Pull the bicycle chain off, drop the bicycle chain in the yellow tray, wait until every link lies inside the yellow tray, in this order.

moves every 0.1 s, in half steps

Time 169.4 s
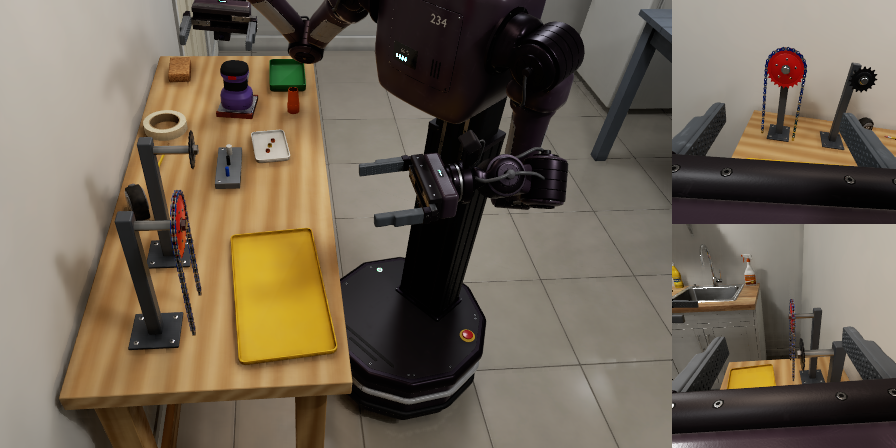C543 R448620501502507400400493498110e488667605 L516644422402507484484497599110e602687484

R503498499 L503498499
L498500499
L492502497499500497491e509500482
L479504491500502493500e521498461
R504498501 L465506484502502489480e521494439
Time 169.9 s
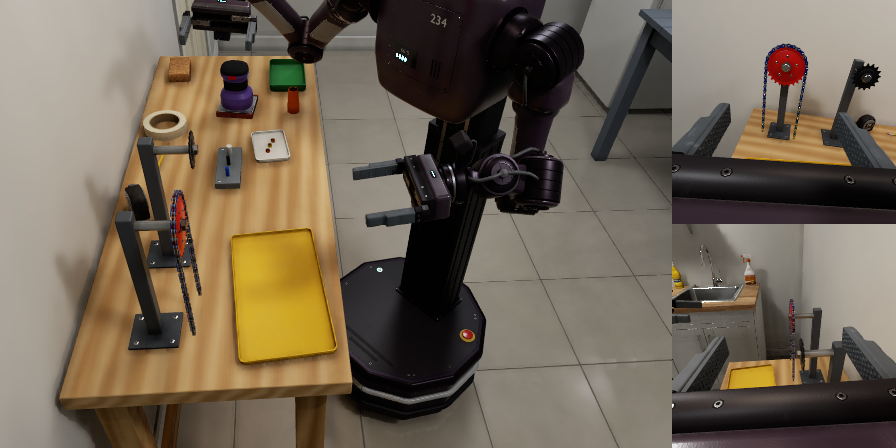C543 R448620501502507400400494498110e488667605 L512644421402511485485498599094e604687480

L449508479502502487500e523488414
L437512473500502481488e507484395
L426516468501504477500
L418516468501504477487
L416514468502504475500
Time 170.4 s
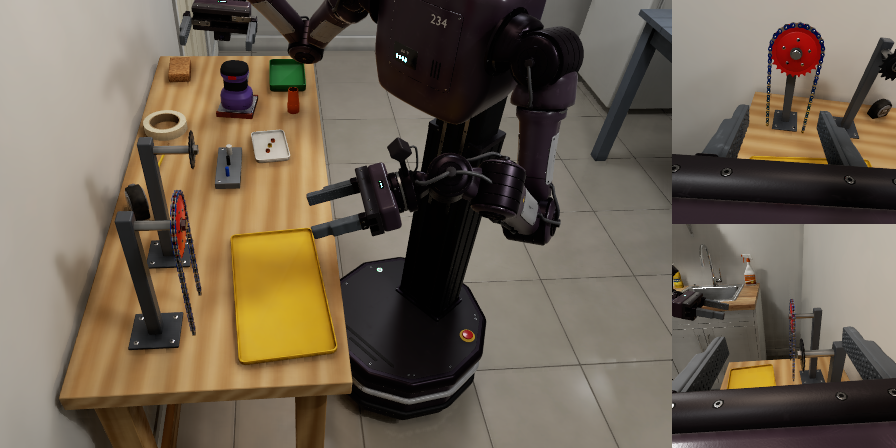C543 R448620501502507400400493498110e488667605 L492649413405530489488499599065e601682454

L416514468502504475489e445448399
L418514468501504477500e443444412
L426514468501502477493e431446433
L436510474502502479500e430452454
L447506482501502484500
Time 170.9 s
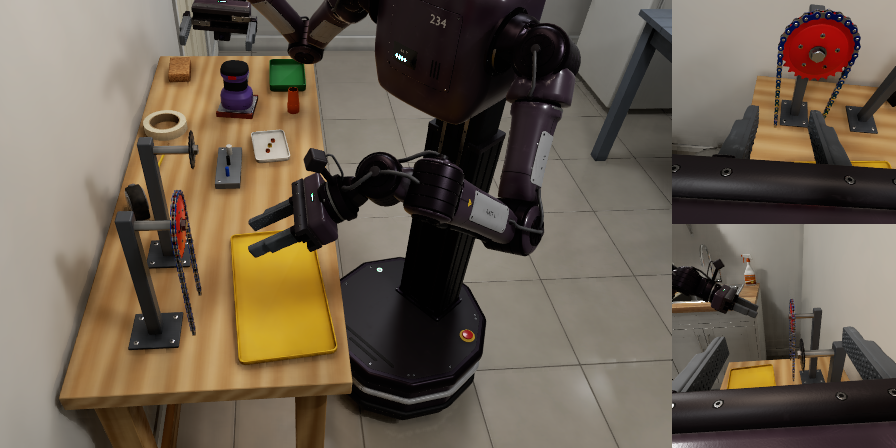C543 R448620501502507400400494498110e488667605 L471653404414550492491500600047e584668433

L463504487501502488500
L479500491502502494500
L491500496
L498498499500500500497
hold
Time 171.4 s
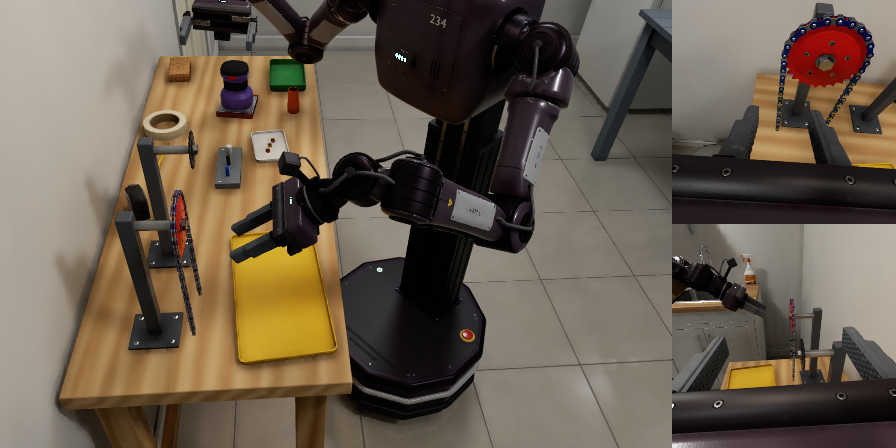C543 R448620501502507400400493498110e489667605 L466653402416554493492500600047e578663430

hold
hold
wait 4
L504498501
L506498502
hold
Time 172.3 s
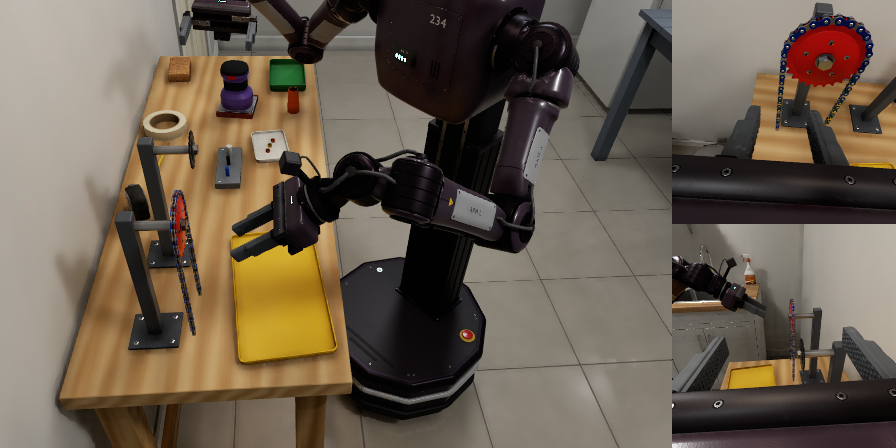C543 R448620501502507400400494498110e489667605 L467653402416554493492500600044e578663430

hold
hold
L498504499
L492514497
L484528499
L475542498500500500497
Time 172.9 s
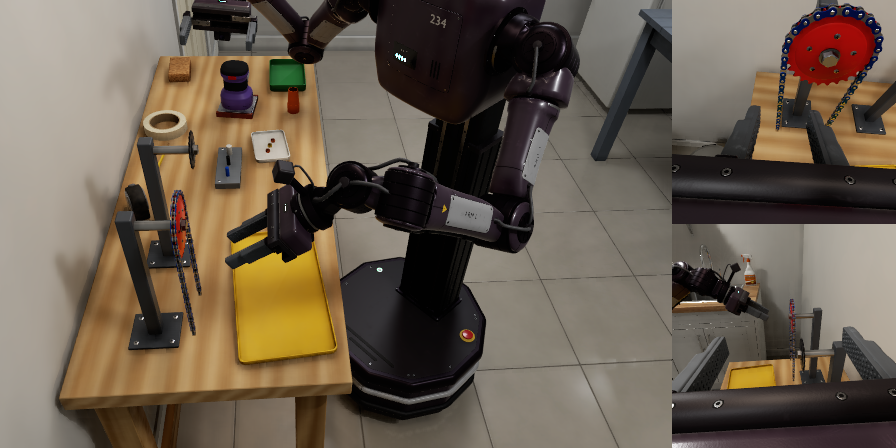C543 R448620501502507400400494498110e489667605 L463658402416554493492500600044e578664431

L467556495
L461566494e488512518
L457568493e482510519
L456564495500500500493e480504513
L460550495e477498506
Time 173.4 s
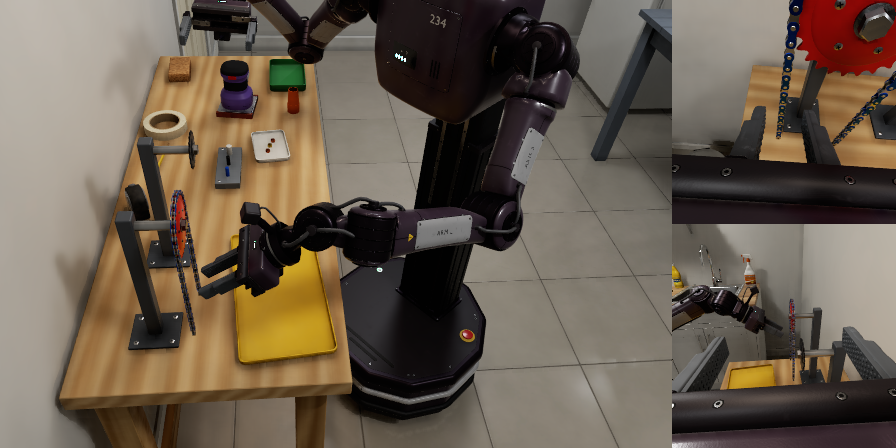C543 R448620501502507400400494498110e489667605 L451676400416555494492499600034e574666435

L463538495499500502496e475494505
L464530496
L466524497
L475516498
L486508500
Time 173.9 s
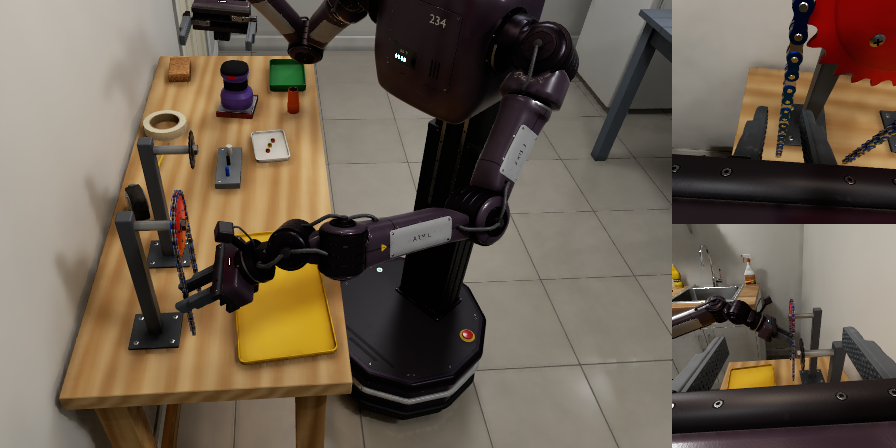C543 R448620501502507400400494498110e489667605 L442683400416554494492500600030e568664436

L496502499500498500500
L501500498500498500497
L503498499500500500500
hold
hold
L503498502500500500470
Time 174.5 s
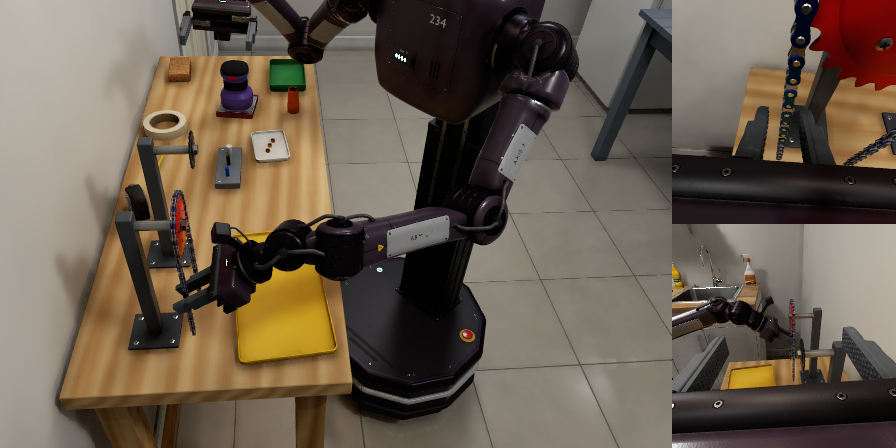C543 R448620501502507400400494498110e489667605 L441684399416554493492500600027e567664436

hold
hold
hold
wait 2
L504492493
L504486486
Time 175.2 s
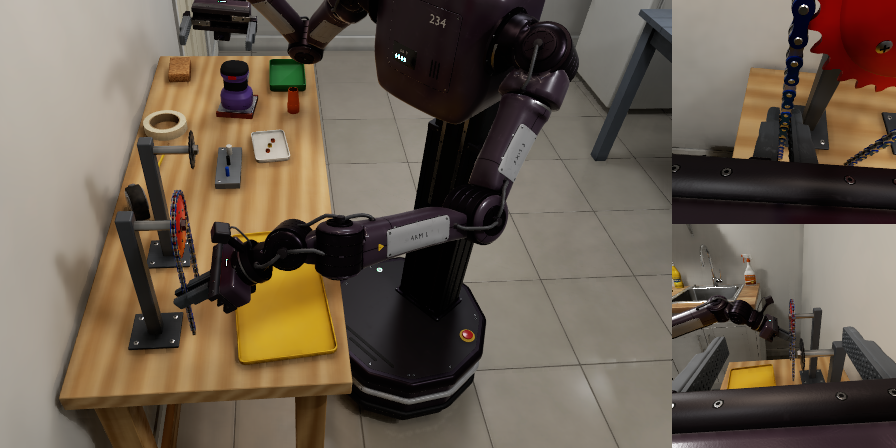C543 R448620501502507400400494498110e489667605 L441683399416555493492500600008e567664435

L506472473
L506462461
L508450455
L508438455
L506424461499500502500e477458480
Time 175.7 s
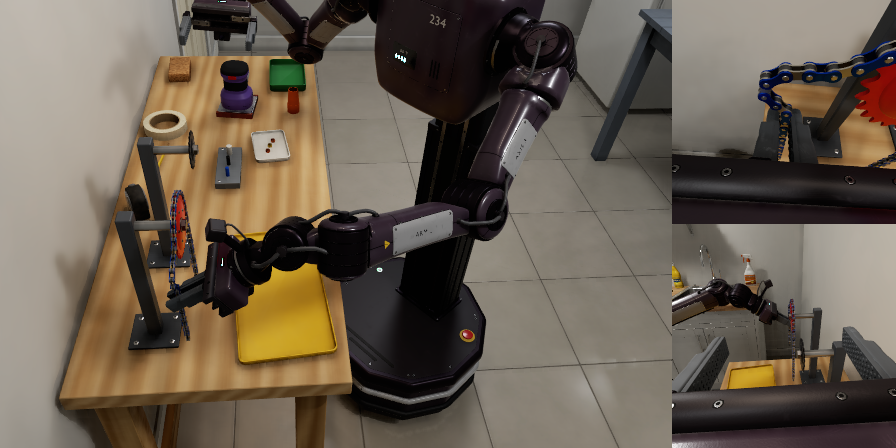C543 R448620501502507400400494498110e489667605 L442670388416554493492500600008e564656430

L505414470
L504408486
L506402494
L504398501
L504396505e471446490
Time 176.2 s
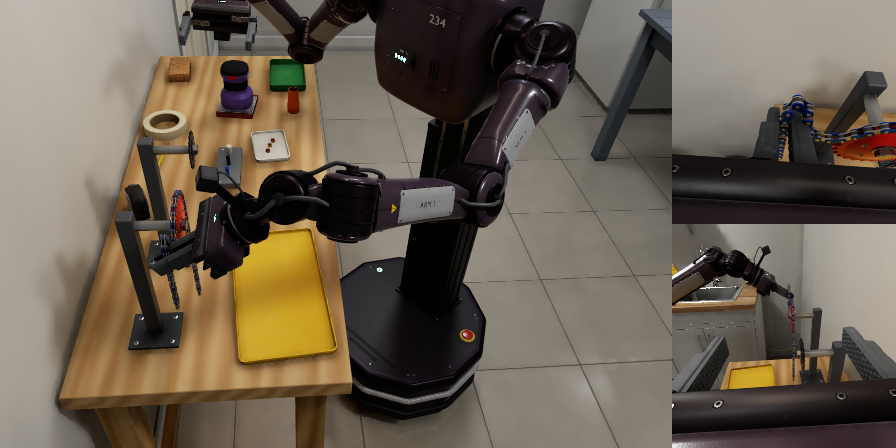C543 R448620501502507400400494498110e489667605 L443644385416554493492500600008e559643425

L502400516
L501404527
L501410542
L499420557
L498434568
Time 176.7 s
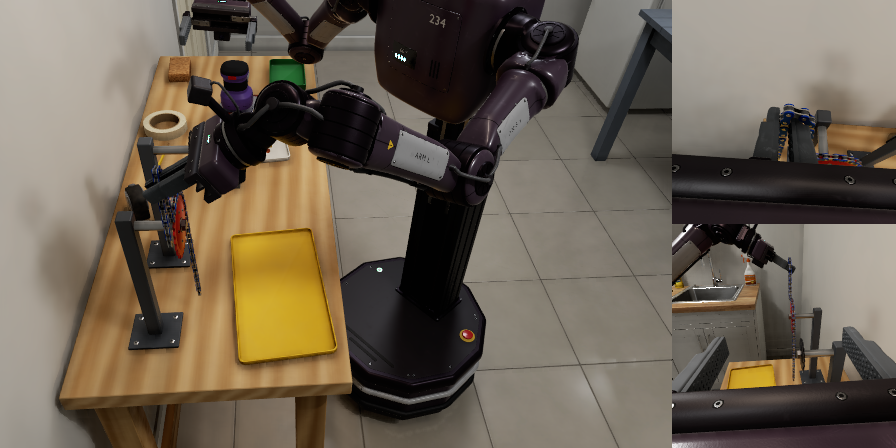C543 R448620501502507400400494498110e489667605 L442620395416554493492500600008e552632424

L498444573e472486517
L498458575e471494522
L497466577e474496521
L496476574e477498521
L497478570e485494512
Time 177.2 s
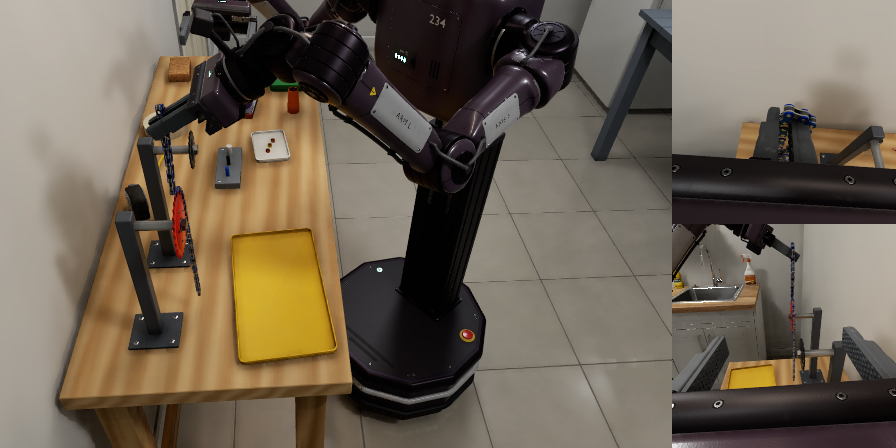C543 R448620501502507400400494498110e489667605 L440611416416554493492500600008e545630430

L498470561e494476498
L501460546e501460488
L503452531e502450487
L505452518e503446488
L503460509e499458494
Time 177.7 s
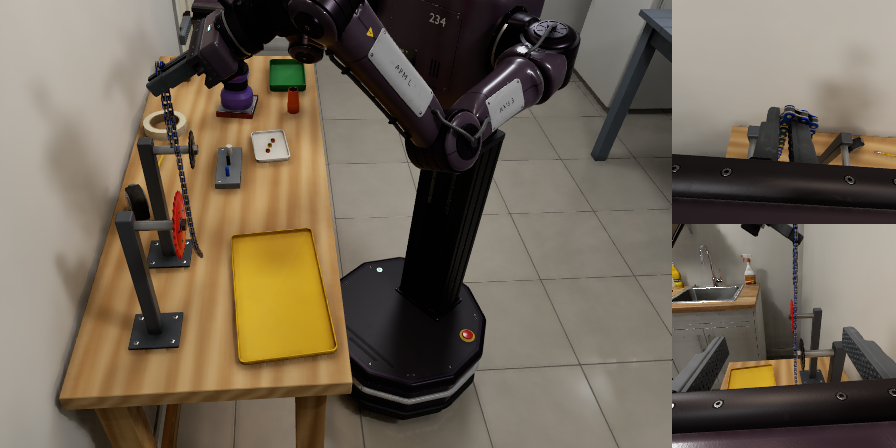C543 R448620501502507400400493498110e489666605 L439600426416554493492501600008e545620427

L504474505e501472496
L503488502
hold
L504498501
hold
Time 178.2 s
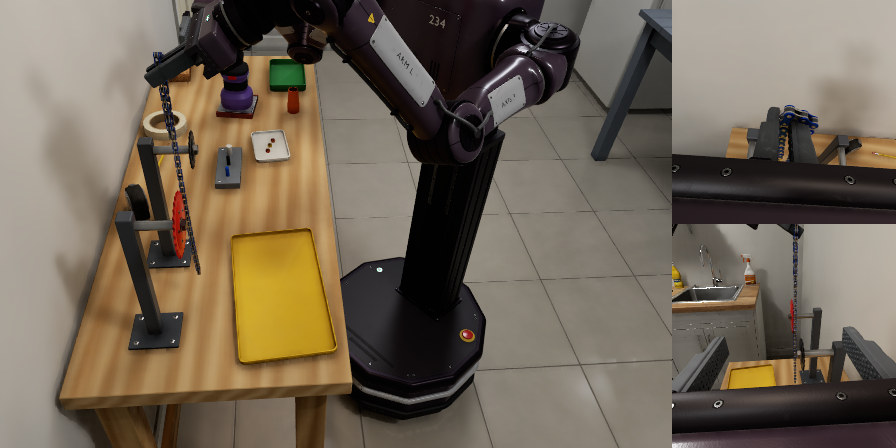C543 R448620501502507400400494498110e488667605 L439598426416554493492500600008e545616427

hold
hold
L513498502e506500494
L526498500e517498485
R504498501 L544498498502498501500e542488465
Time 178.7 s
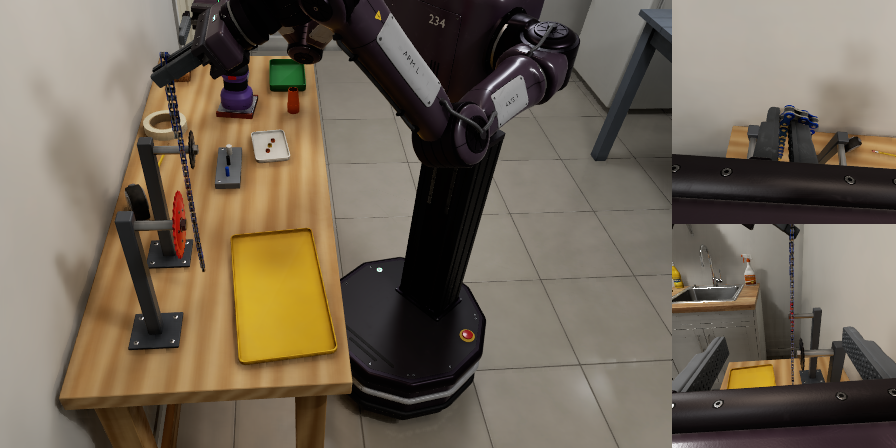C543 R448620501502507400400494498110e489667605 L442598426416554493491500600008e547616425

L559500498502496501500e562480453
L568500499500496500500e567478453
L572502500501496498500e564480461
L572502500e566480465
L571504501500498500500e569482469
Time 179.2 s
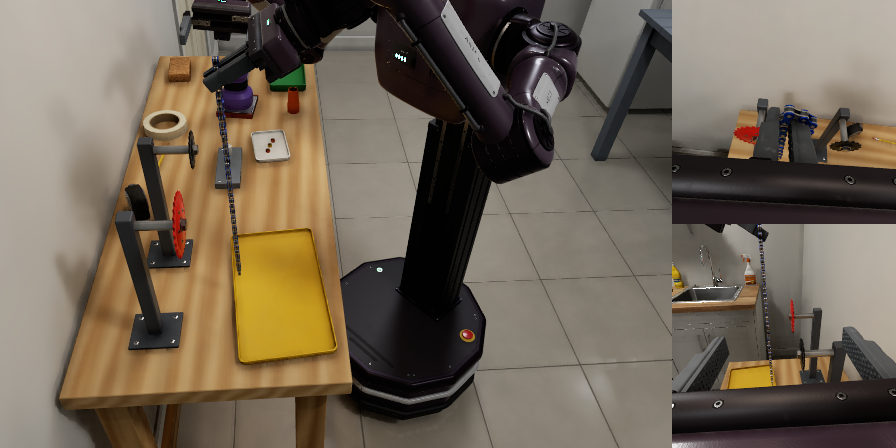C543 R448620501502507400400493498110e489667605 L460599426417554489488500599008e565611413

L572502500500496500500e567484475
L573504498502496501500e566488479
L572512497502496501500e574494482
L571524494500496500500e584490486
L559546491e593498490
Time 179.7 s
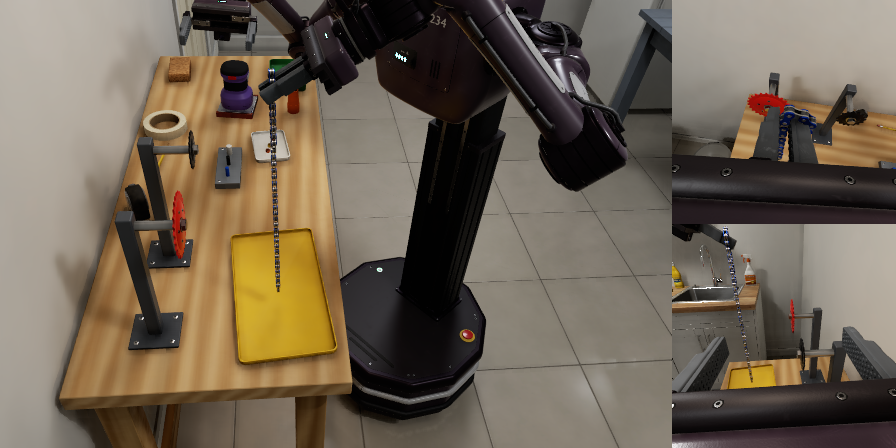C543 R448620501502507400400494498110e489667605 L479604425417554486483500599008e587608407

L545570486501498498500e594508495
L525588483e572522500
L511594483
L503600488
L501600496
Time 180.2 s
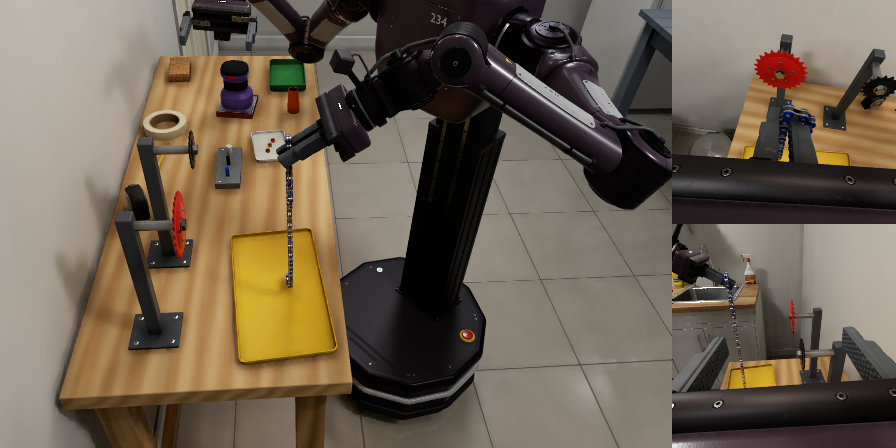C543 R448620501502507400400494498110e489666605 L483629421417554485482500598008e605615407

L501598506
L501596513501500498500
L497594522501500496500
L493594529501500496500
L490594537501500496500
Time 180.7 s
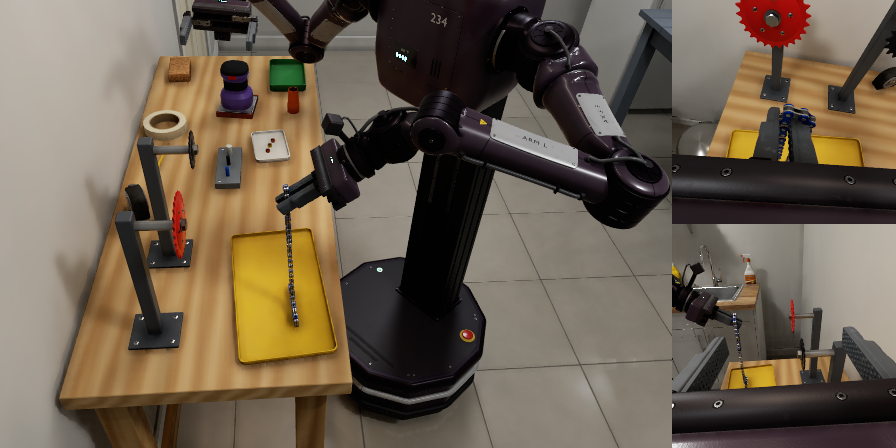C543 R448620501502507400400494498110e489666605 L481657426419556486482500598008e609626409

L491592539501500496500
L491590542501500496500
L491590542502500494500e475536505
L491588542503500492500
L490586541503500488500
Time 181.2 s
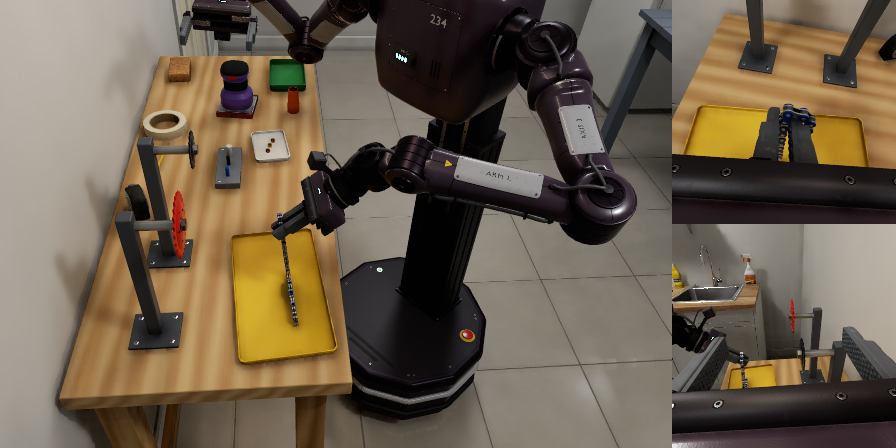C543 R448620501502507400400494498110e488667605 L478682437422561486482499598008e603637411

L489582543503502481500
L489576543504502476500
L487570542504500472500
L488564540505500467500
L489558538506500466500
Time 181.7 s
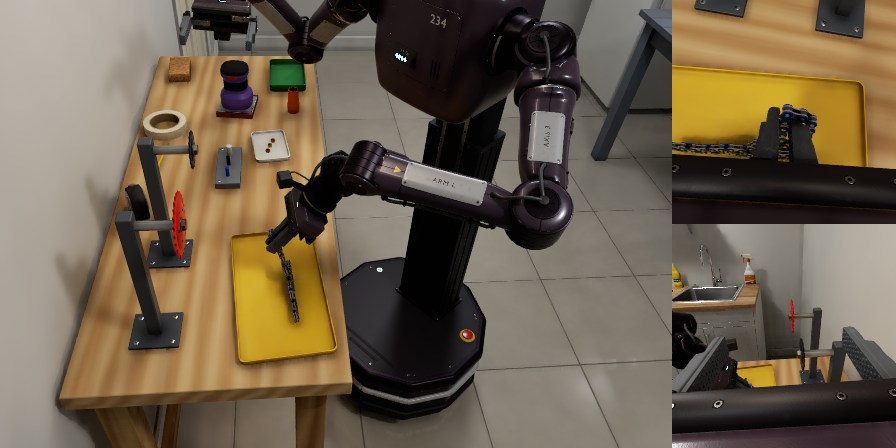C543 R448620501502507400400494498110e488667605 L474702448441580490483500599008e584645415

L490554537508500467500
L492544531506500473500
L495532523504500479500
L497522515503500485500e457494517
L501514510501500491500e471488507
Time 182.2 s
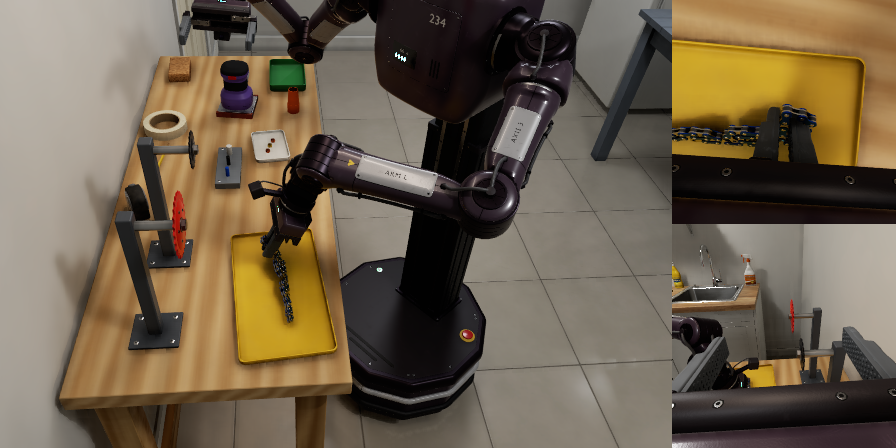C543 R448620501502507400400494498110e489667605 L472712455459591493483500598008e566647422

hold
L502500501
hold
hold
hold
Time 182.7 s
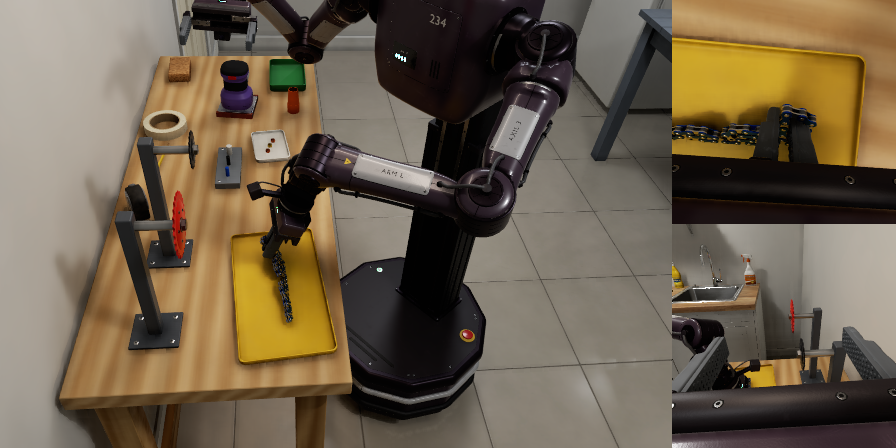C543 R448620501502507400400494498110e489667605 L472713455460591493483500598008e565646423

L502498501500500500518
hold
L503498499
hold
hold
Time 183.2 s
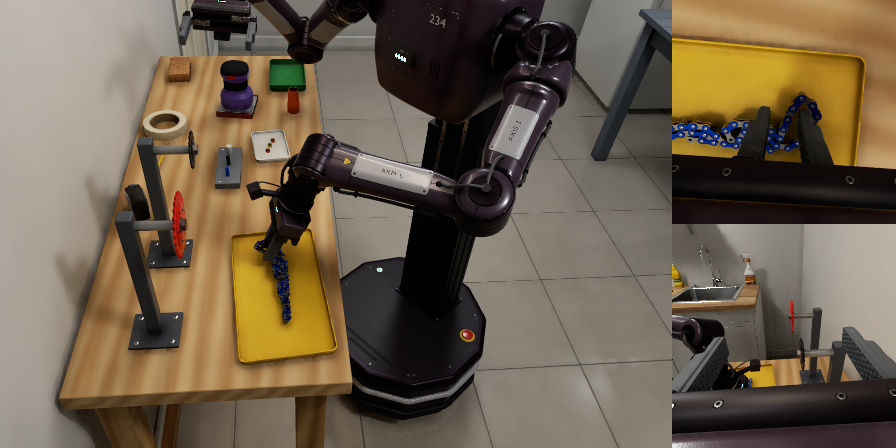C543 R448620501502507400400494498110e489667605 L472713455460591493483500598026e564646423

hold
L504496501
L511490502
L519482503499500502504
L531470504
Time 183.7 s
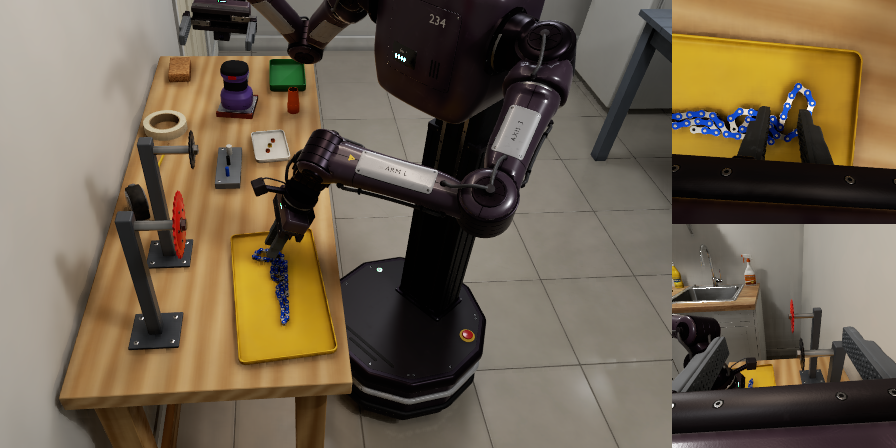C543 R448620501502507400400494498110e489667605 L474710456460591493483500599026e566646422

L540454505500500500513e511478483
L539432506502500497500e497444476
L536418507502500494525e485414471
L532408507500500493500e482398473
L530412505500500493507e483394482
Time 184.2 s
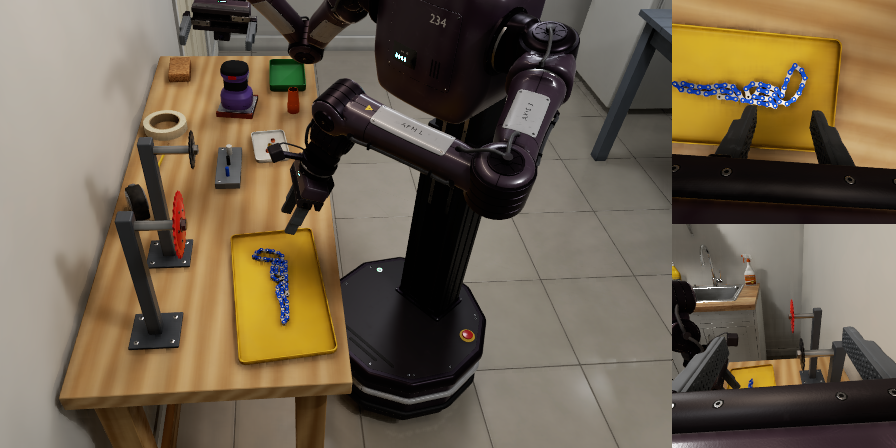C543 R448620501502507400400494498110e489667605 L483690458462592493483500599057e565629415

L527424503502500494500e493402488
L521442502502500494500e497424493
L513460502e496446499
L509478501e497470501
L504488501501500498500
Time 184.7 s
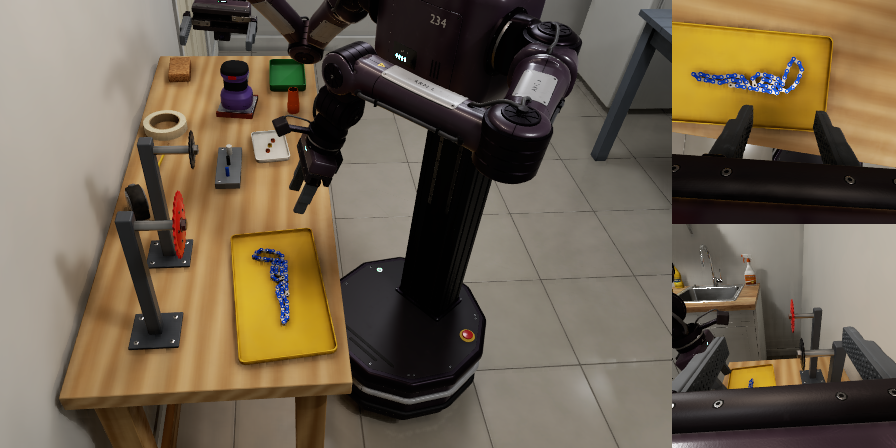C543 R448620501502507400400494498110e488667605 L487678458465594494483500599058e565611413

L503496499501500498503
hold
hold
hold
hold
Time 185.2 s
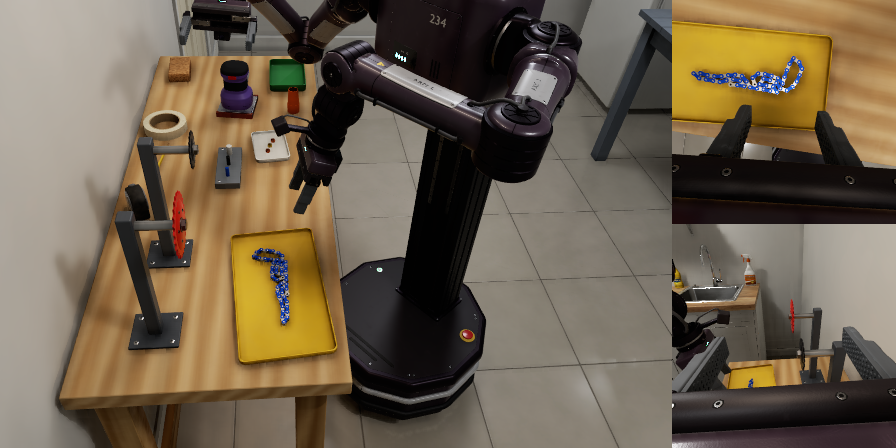C543 R448620501502507400400494498110e489667605 L487678458466594494483500599061e565610414

hold
hold
hold
hold
hold
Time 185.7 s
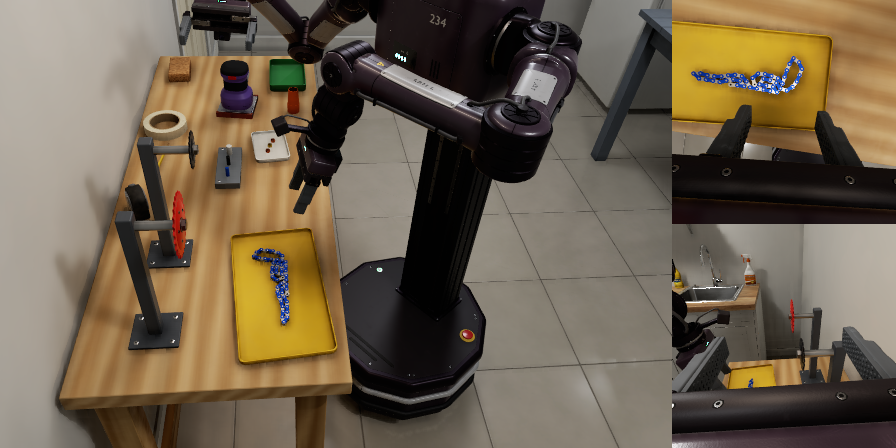C543 R448620501502507400400494498110e489667605 L487678458466594494483500599061e565610414

hold
hold
hold
hold
hold
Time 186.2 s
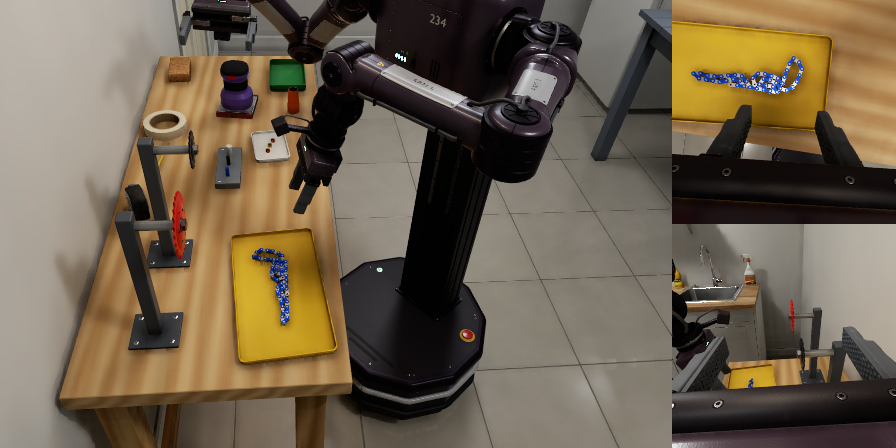C543 R448620501502507400400494498110e489667605 L487678458466594494483500599061e565610414

hold
hold
hold
hold
hold
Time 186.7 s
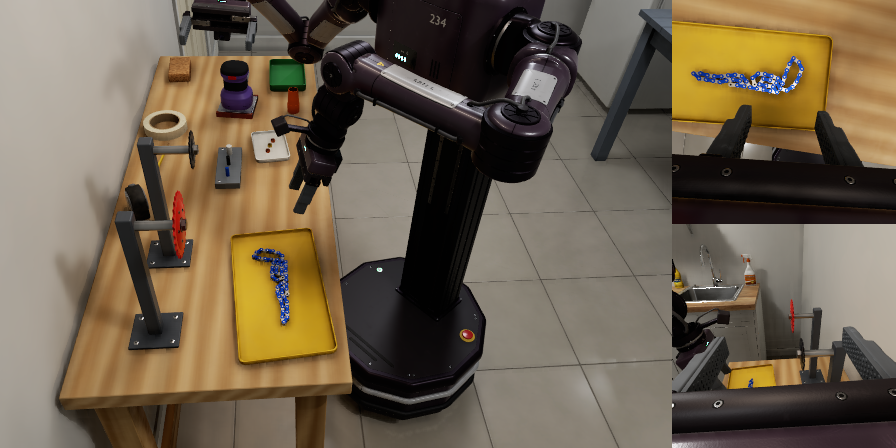C543 R448620501502507400400494498110e489667605 L487678458466594494483500599061e565610414

done
